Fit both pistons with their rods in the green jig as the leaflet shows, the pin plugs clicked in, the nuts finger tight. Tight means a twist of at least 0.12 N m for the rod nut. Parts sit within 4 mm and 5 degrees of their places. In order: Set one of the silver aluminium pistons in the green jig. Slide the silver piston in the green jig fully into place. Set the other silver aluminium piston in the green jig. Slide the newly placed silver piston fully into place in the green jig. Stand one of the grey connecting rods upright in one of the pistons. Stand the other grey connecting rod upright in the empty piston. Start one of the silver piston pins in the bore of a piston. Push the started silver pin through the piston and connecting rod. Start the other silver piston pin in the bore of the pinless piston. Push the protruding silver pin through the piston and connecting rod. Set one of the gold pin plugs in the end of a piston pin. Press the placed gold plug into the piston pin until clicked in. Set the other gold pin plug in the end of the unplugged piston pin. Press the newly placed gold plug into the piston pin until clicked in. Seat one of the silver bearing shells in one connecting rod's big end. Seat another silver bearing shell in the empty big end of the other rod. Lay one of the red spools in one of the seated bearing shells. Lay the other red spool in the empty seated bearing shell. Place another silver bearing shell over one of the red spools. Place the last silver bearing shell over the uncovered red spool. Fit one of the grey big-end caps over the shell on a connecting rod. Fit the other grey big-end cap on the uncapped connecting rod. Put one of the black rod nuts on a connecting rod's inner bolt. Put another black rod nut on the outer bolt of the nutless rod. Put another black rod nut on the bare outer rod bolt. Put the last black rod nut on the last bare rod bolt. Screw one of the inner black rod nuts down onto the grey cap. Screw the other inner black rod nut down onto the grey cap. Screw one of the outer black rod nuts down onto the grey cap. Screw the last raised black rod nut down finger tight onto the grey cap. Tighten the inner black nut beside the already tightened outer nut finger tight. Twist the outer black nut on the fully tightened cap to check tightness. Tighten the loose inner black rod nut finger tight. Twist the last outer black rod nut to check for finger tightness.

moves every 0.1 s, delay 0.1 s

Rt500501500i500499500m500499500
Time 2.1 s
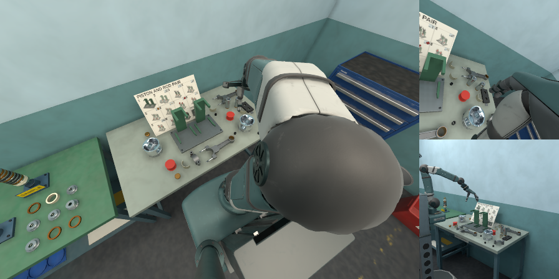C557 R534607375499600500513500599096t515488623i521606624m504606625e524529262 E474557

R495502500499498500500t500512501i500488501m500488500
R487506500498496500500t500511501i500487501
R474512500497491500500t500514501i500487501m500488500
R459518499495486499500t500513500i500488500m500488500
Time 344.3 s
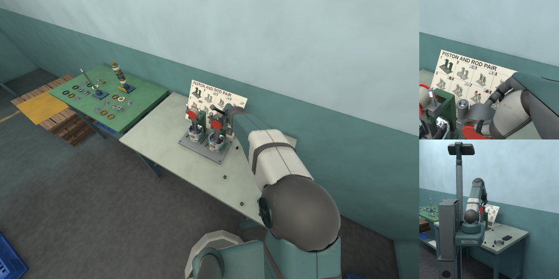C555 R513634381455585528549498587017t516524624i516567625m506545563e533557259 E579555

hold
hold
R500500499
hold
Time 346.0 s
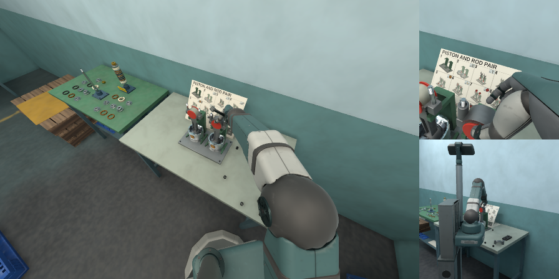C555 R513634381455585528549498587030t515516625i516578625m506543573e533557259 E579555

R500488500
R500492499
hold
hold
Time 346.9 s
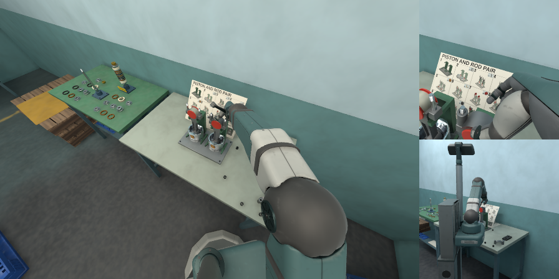C555 R515627380454584527552501585034t515513625i515580625m506543574e534554257 E579555

R552504473476528516500
R553516461472533517500
R549526452470535516500
R545530449470535513500
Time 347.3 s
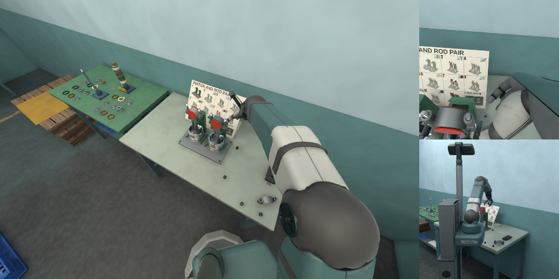C555 R534630368444581520576540552035t515513625i515581625m506543574e541552255 E579555

R541534448472534511500
R539535447473534508500
R537537445473534507500
R535538445473534505500
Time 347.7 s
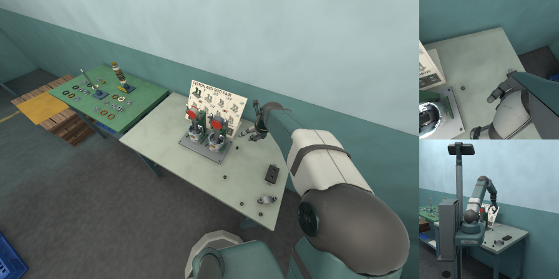C555 R550644347442579517580560493035t515513625i515581625m506543574e547552255 E579555

R532540446473533503500
R530541447474532501500
R529541447474531500500
R527541447474531499500
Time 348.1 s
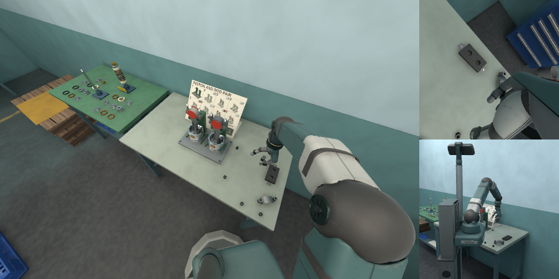C555 R564660325446583514561550439035t515512625i515581625m506543574e555557258 E579555

R526542447474530498500
R525542449474529497500
R522539454476526496500
R518534460479522496500
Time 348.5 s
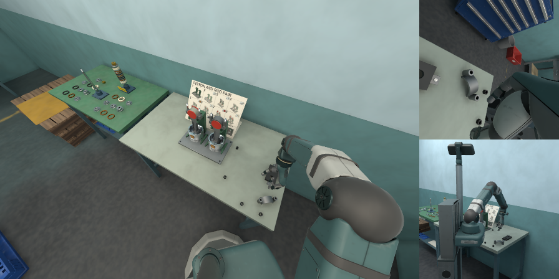C555 R576676303453588505529521406035t515512625i515581625m506543574e565568262 E579555

R513525470485516497500
R508517481490510498500
R503508491495505499500
R500503497
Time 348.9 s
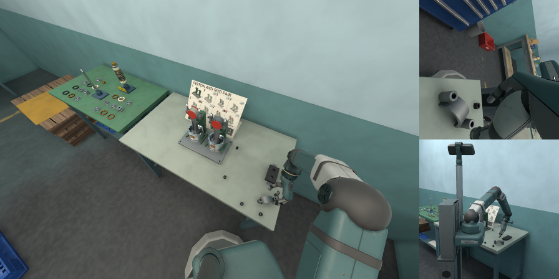C555 R581686292456590497509501400035t515512625i515581625m506543574e571575264 E579555

R499500500
hold
hold
hold
R499508500
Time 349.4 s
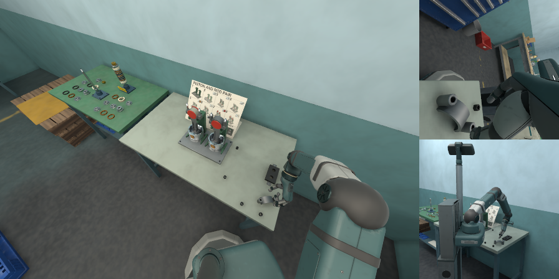C555 R581686292457590497508500400035t515512625i515581625m506543574e571575264 E579555

R499516501
R498524501500500499500
R498526501
R499525500
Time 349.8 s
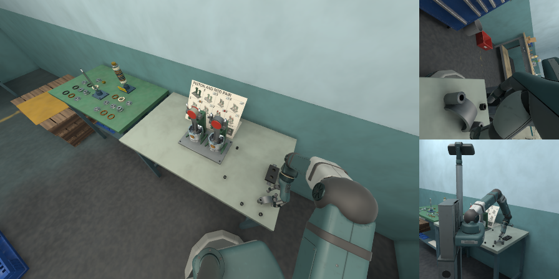C555 R580694292457590496509500400035t515512625i515581625m506543574e571581267 E579555

R500519500
R500511499
hold
hold
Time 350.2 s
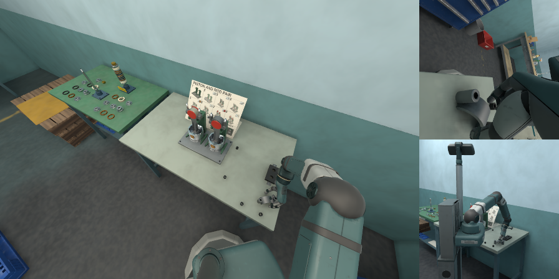C555 R580700292457590497509500400035t515512625i515581625m506543574e572584268 E579555

Rt500506500i500495500
hold
R500500500i500495500
Rt500504500i500495500
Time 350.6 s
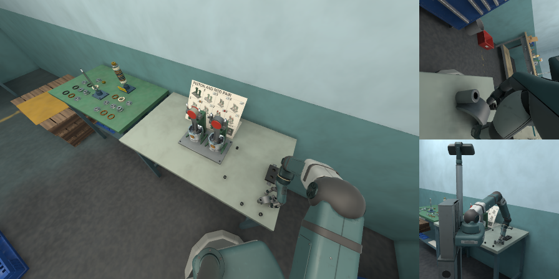C555 R580700292457590497508500400027t515518625i515576626m506543574e572584268 E579555

Rt500504500i500494500
Rt500504500i500494500
Rt500504500i500494500
Rt500505500i500494500
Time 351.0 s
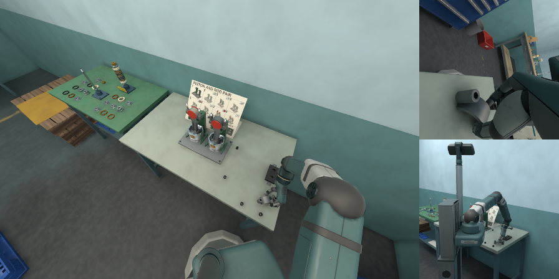C555 R580700292457590497508500400019t516522625i515570626m506543574e572584268 E579555

Rt500505500i500494500
Rt500503499i501496499
Rt500510498i501489497m500500498
Rt501517495i503482494m500500497
Rt501520495i503480494m500500497
Rt502520495i503480494m500500497
Rm500500497
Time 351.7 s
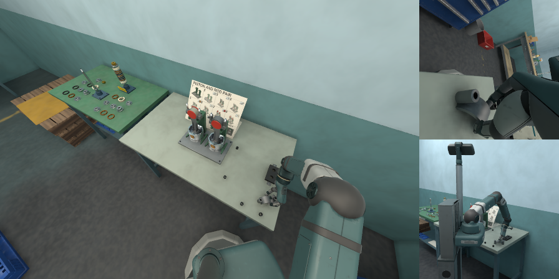C555 R580700292457590497508500400016t515524624i516567625m506543570e572584268 E579555

Rm500500497
Rm500500497
R500498500
R500491500t502521494m500500497
R501481500
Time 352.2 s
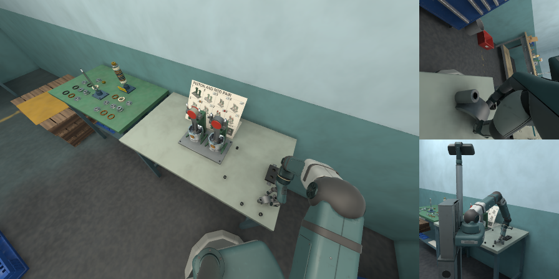C555 R580699292457590497508500400016t516524624i516567625m506544566e572584268 E579555

R502468503503497502500m500500497
R503457508507493504500
R506450517514486508500
R510447525521478511500t500520495m500501499
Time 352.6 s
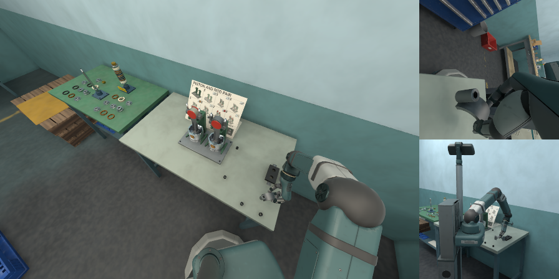C555 R581683296452588501518511402016t516524624i515567625m506544564e570572263 E579555

R512447531525471512500
R512448532526468510500
R512449534526465508500
R513448535525464506500
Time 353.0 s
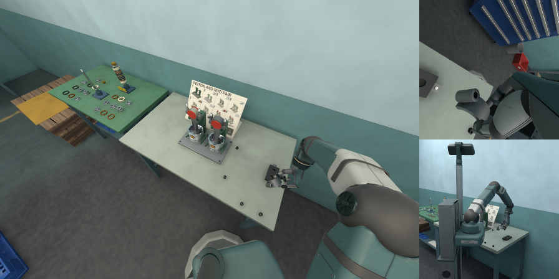C555 R585662309438578507552547429017t516524624i515567625m506545563e567560255 E579555

R513448535523462504500
R512447535522461502500
R511447535521460499500
R511446535521459496500
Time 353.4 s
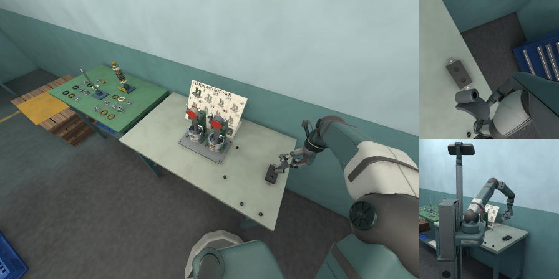C555 R590640324435576495575564483016t516525624i515568626m506545563e565554251 E579555

R510447535519458494500
R509446535518458492500
R508446536516458489500
R507447535515459487500
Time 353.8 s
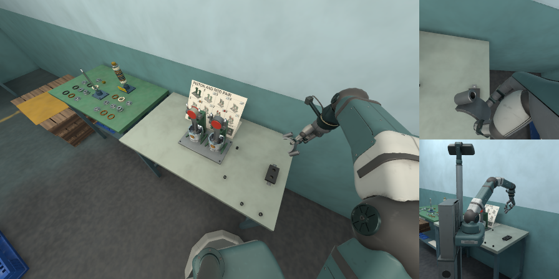C555 R594619338451585481573552544016t515525624i515568626m506545563e564554251 E579555

R506451532514462486500
R504456528512467486500
R502467520508475489500
R501478513505483492500
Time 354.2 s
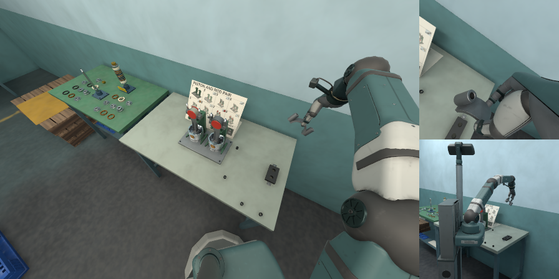C555 R598602349478595478551530581017t515525624i515568626m506545563e563556254 E579555

R501489507503492496500
hold
hold
R499499499500500500500
